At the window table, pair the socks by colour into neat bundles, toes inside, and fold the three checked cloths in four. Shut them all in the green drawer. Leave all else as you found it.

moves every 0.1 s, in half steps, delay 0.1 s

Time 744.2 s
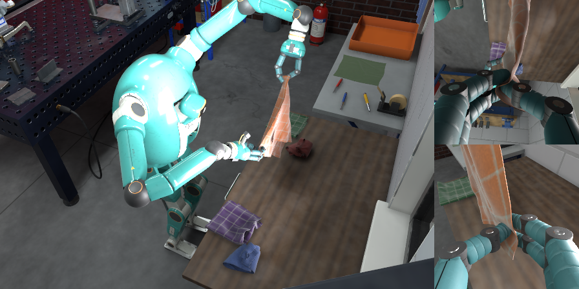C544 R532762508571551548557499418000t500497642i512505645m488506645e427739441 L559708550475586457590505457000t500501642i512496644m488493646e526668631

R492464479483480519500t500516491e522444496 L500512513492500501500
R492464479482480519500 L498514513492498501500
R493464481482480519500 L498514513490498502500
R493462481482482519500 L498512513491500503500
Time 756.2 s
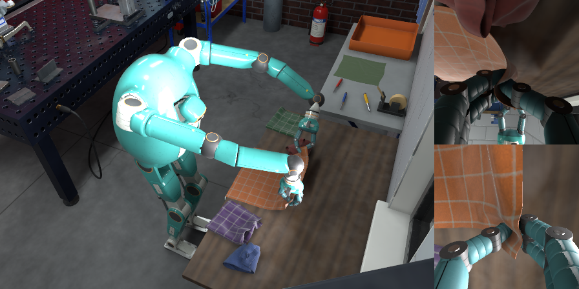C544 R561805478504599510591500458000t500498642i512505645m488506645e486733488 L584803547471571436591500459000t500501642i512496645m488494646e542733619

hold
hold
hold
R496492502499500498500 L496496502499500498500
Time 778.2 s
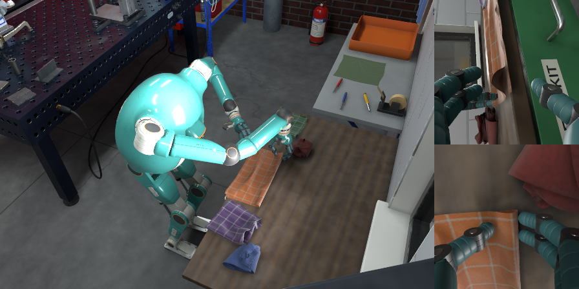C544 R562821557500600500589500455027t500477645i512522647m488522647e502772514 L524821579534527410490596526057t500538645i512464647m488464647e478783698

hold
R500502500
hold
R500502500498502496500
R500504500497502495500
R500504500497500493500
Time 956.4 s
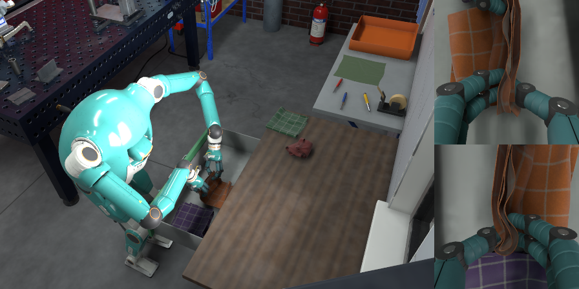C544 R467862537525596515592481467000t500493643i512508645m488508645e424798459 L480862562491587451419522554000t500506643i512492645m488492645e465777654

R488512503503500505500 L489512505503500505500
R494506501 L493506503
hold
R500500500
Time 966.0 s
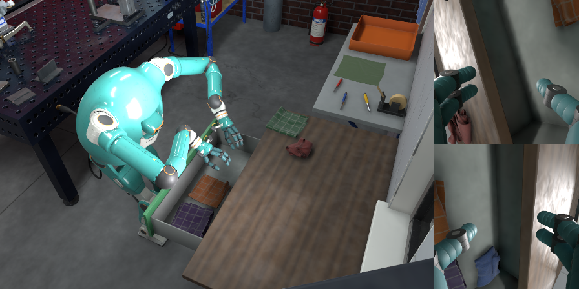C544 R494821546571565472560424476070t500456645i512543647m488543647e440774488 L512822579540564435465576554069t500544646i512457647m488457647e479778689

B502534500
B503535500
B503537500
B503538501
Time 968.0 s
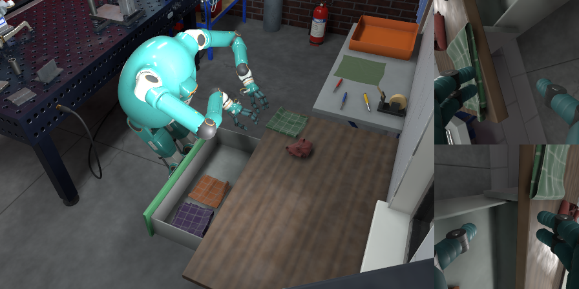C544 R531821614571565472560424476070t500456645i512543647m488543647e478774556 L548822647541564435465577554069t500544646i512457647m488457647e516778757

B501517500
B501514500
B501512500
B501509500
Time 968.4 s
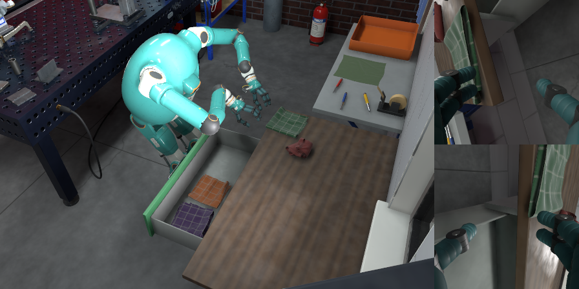C544 R534821620571565472560424476070t500456645i512543647m488543647e481774563 L552822653541564435465577554069t500544646i512457647m488457647e519778764

B500505500
hold
hold
hold
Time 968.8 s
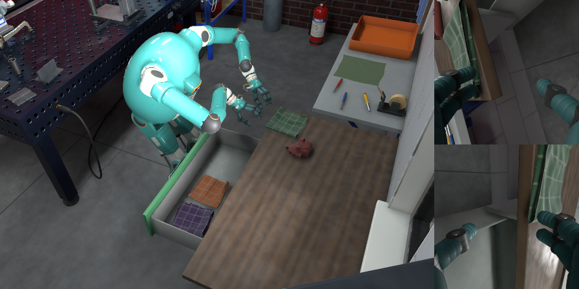C544 R535821622571565472560424476070t500456645i512543647m488543647e482774565 L552822655541564435465577554069t500544646i512457647m488457647e520778766

hold
hold
R505502497t500498500i500502500m500502500 L505502497t500502500i500498500m500498500
R511502495t500496500i500504500m500504500 L511502495500502500500t500504500i500496500m500496500
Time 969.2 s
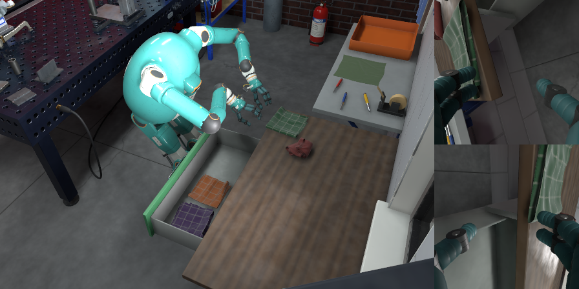C544 R535821622571565472560424476070t500456645i512543647m488543647e482774565 L553822654541564435465577554069t500544646i512457647m488457647e520778766

R516504492t500495500i500505500m500505500 L515504490500504500500t500505500i500495500m500495500
R523506492 L520506491500506500500
R524506491t500494500i500506500m500506500 L521508488500506500500t500506500i500494500m500494500
R524506491t500496500i500504500m500504500 L524508489499504498500t500504500i500496500m500496500
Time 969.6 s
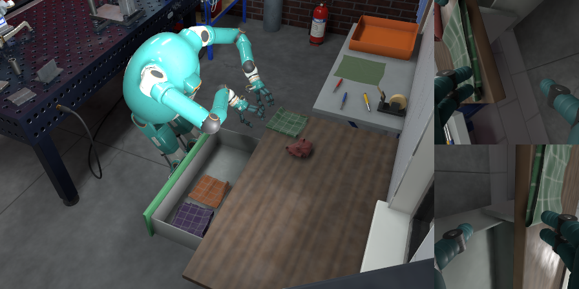C544 R539823620571565472560424476079t500451646i512547647m488548647e482774564 L556823653538564434467576555079t500548646i512453647m488453647e522777765

R524506491t500494500i500506500m500506500 L523506487499504498500t500506500i500494500m500494500
R524506489 L523504487500504500500
R525504488e501490497 L523504487
R525504488i500502500e503490496 L523506487i500498500m500498500
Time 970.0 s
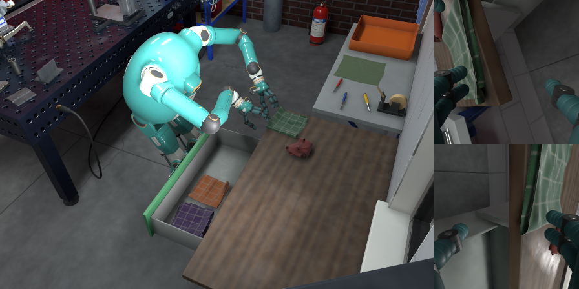C544 R544824618571565472560424476091t500446646i512553647m488553647e482774564 L561824650537564433469577556090t500554646i512447647m488447647e524777762

R524504489t500499500e501494497 L523504487
R524506489e501498497 L523504487
R525502488e501496497 L523502487
R524506489t500499500m500501500e500498500 L523504487t500501500
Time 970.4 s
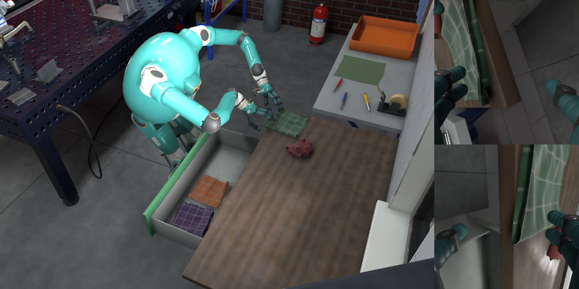C544 R550825616571565472560424476093t500445646i512554647m488554647e483772564 L566825647537564433469577556092t500555646i512446647m488446647e527778759

R521502492 L519502489
R514502496 L512502492
R505502497 L505502497
hold
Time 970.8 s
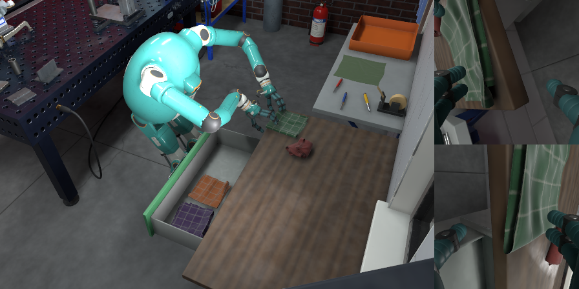C544 R554826614571565472560424476093t500444646i512554647m488555647e483772564 L570826645537564433469577556093t500556646i512446647m488446647e529778756

hold
L500500500
L502500499
R500502500 L505502497
R500504500 L508504494
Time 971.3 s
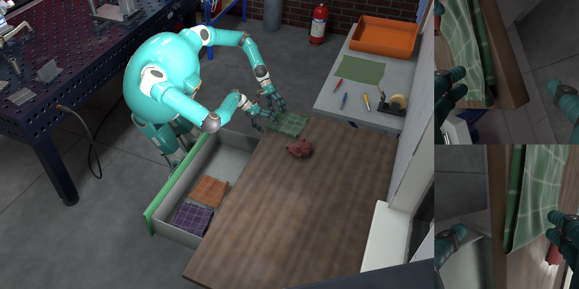C544 R554826614571565472560424476093t500444646i512554647m488555647e483772564 L570826645537564433469577556093t500556646i512446647m488446647e529778755

R501508502 L514506491
R499510503 L518508491
R499514503 L518510491
R501516502 L514514493
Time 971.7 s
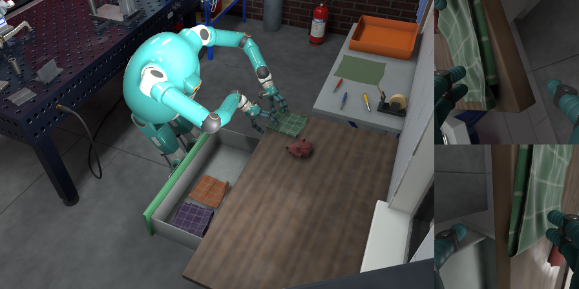C544 R554827614571565472560424476093t500444646i512554647m488555647e482773564 L573828643537564433469577556093t500556646i512446647m488446647e530779753

R501514502 L506514495
R501512502 L504512498
L500508500
hold
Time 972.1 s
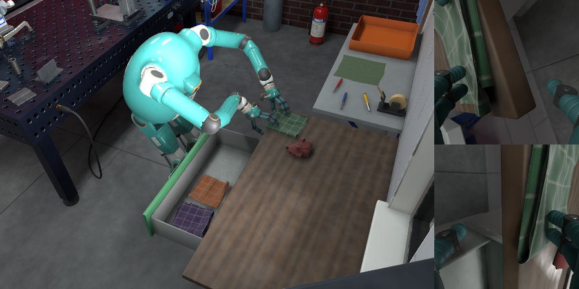C544 R554830615571565472560424476093t500444646i512554647m488555647e482775565 L575830643537564433469577556093t500556646i512446647m488446647e530780751

L500500500
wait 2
R500504500 L500504500
R500508500 L500508500
R500510500 L500510500
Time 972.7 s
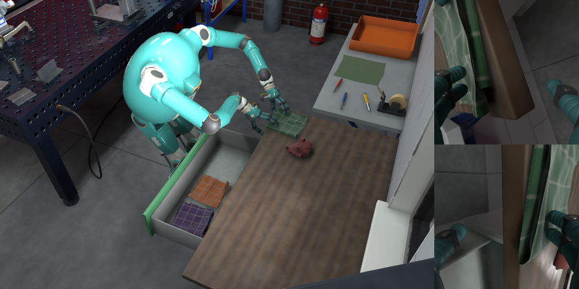C544 R554831615571564472560424476094t500444646i512554647m488555647e482775565 L575831643537564433469577556093t500556646i512446647m488446647e530781751

R500510500 L500510500
hold
hold
R499502498
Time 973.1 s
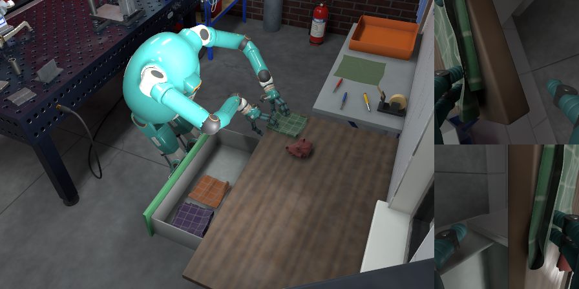C544 R554832615571564472560424476094t500444646i512555647m488555647e482776565 L575832643537564433469577556094t500556646i512445647m488445647e530782751

hold
Li500500499m500500499
hold
Rm500499499 L500502500
R500504500i500499500
L500504500m500500501
Rm500498500 Li500500501
Ri500498500 Lm500501501
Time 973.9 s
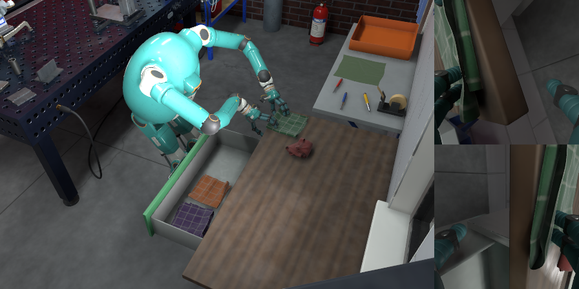C544 R554833615571564472560423476095t500444646i512556646m488556646e482777565 L575833643537564433469577556094t500556646i512445646m488444646e529782751

Ri500497500
Rm500497501 Li500502500m500503500
Li500502500
Ri500497501m500496501 L502502499i500502500
Ri500496501 L502504499
Lm500503501
Rm500496501 Li500502501
Lm500504501
Rm500496501 Li500503501
Ri500496501 L498504501i500503500
R497502499500498500500 L496504502i500503500
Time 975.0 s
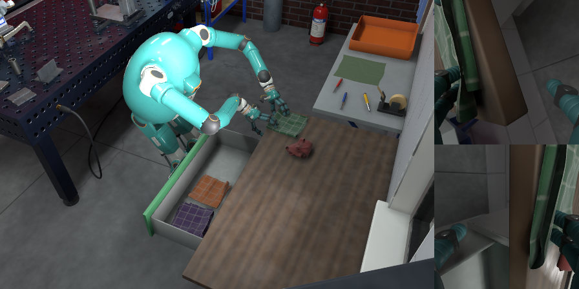C544 R554833615571564472560423476095t500444646i512556647m488556647e482777565 L575833643537564432469577556095t500556646i512444647m488444647e529782751

R496502500 L493504503503498501500m500505500
R494504501501496502500i500496500m500496500 L489502505502496499500i500504500
R492504502501496502500e499492494 L486504504500496500500
R490504502501496502500m500495500 L487504506501496502500
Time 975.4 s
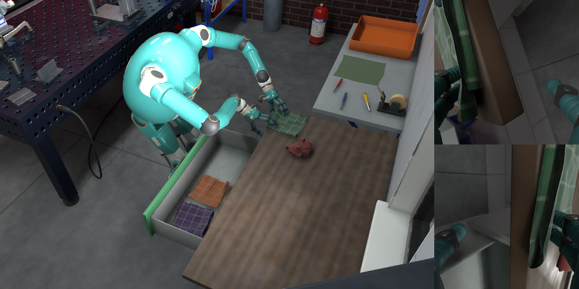C544 R553833615572564473560423478095t500444646i512556647m488556647e481776564 L573833643538564433469577555094t500556646i512445647m488445646e528783752

R491502504501496502500i500495500 L487504506503496501500
R490504502501494502500 L487504506503496501500
R490504502 L485504505501496502500
R490504502500496500500 L485504505500496500500m500505501
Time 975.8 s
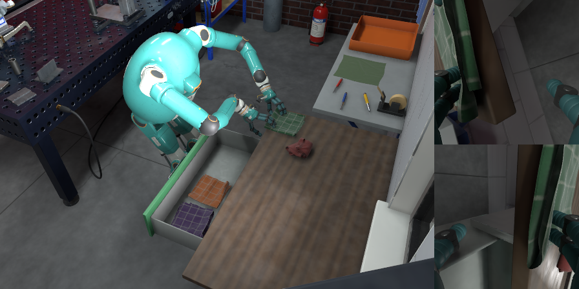C544 R551832615573564476561423479094t500444646i512555646m488555646e481775563 L570833644540564434467577555094t500556646i512445646m488445646e527785753

R490504502500496500500i500496501 L485504505500496500500
R490504502501496502500 L486504504501496502500
R493504503501496502500 L487504506503496501500
R493504503501494502500 L486504507503496501500
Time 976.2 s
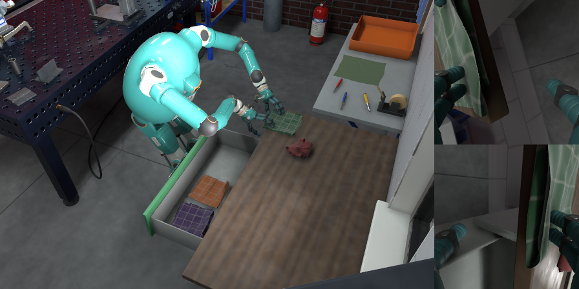C544 R549833615574564477561423481094t500444646i512555647m488555646e480775562 L568833645542564435465577553094t500556646i512445646m488445647e524787754

R490504502 L487506506501496502500i500504501
R490504502499496503500 L486506504501496502500
R492504502499496503500 L487506506501496502500
R494504501501496502500m500495501 L489506505502496499500m500506501
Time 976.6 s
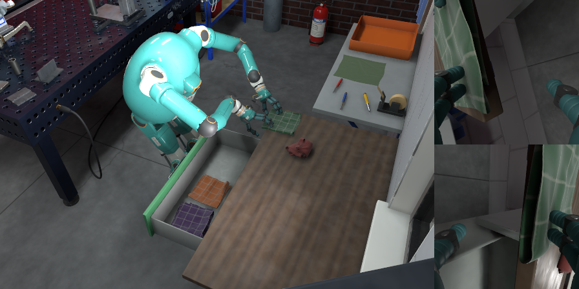C544 R548833616574564480562423483095t500444646i512556647m488555646e479775560 L565833646544564437463577552095t500556646i512444647m488444647e522789755

R495504503
Ri500495501 L496504502
hold
Ri500494501
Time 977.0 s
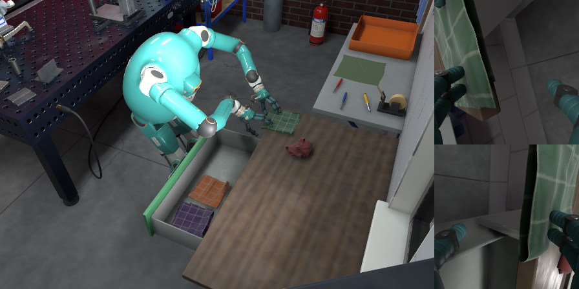C544 R547833616574564481562423484095t500444646i512556647m488556647e478775560 L564833647545563437463577552094t500556646i512445647m488445647e521790756

Ri500494500 Lm500506500
L500506500
L500506500501500502500i500505500
Rm500494501
Ri500494501
Rt500501500i500495501m500495501 Lt500499499i500504500
R501500502500500500500t500503500m500496500 L498502501500498500500i500503500m500504500
R502496504498500496500t500501500i500498500m500499500 L497498499497496499500t500498499i500504500m500503500
R504490505498498492500t500503500i500497500m500498500 L496490495494494496500t500497501m500504501
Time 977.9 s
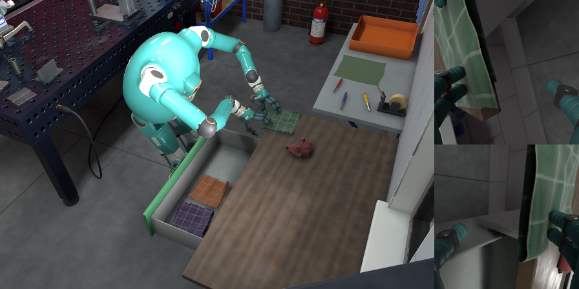C544 R547832616575563480561422484092t500445646i512554647m488554647e478775560 L564832646546563437463578551092t500555645i512446646m488446646e521790756

R506484504497498488500t500510500i500492500m500493500 L494482492492492493500t500499500m500503500e488518499
R505482502497496488500t500503500i500497500m500496500 L494482492489492492500t500497501i500503501m500504501
R505488502498494487500t500505500i500494500m500494500 L497488493489492492500t500490500i500508500m500508500
R504492500498492487500t500496500i500499500m500499500e495494489 L499492494492492493500t500497500i500503500m500503500
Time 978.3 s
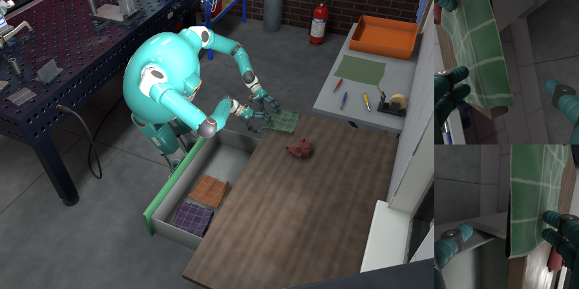C544 R548829617580557481555418487081t500451646i512549647m488550647e478776560 L563829645552556436464583543085t500552646i512450647m488450647e518794755

R502494499497490488500t500499500i500497500m500497500 L499494494492492493500t500499500i500502500m500502500
R504492498497488488500t500509500i500491500m500491500 L499494494492492493500t500492500i500507500m500507500
R502494499499488489500t500505500i500496500m500495500 L499496494492492493500t500498500i500503500m500503500
R502494499499488489500 L500494491491492491500t500498500
